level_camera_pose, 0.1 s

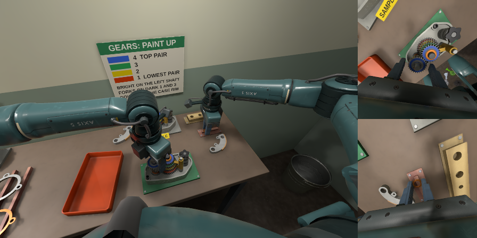R 118 472 431, 0 100 0, -13 0 99, 22. L -75 406 241, 0 100 1, 75 1 -67, 60. Base. Camera 496, 0 69 72, 100 0 0
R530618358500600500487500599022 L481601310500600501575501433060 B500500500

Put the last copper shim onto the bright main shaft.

R530615358500600500487500599000 L481599310
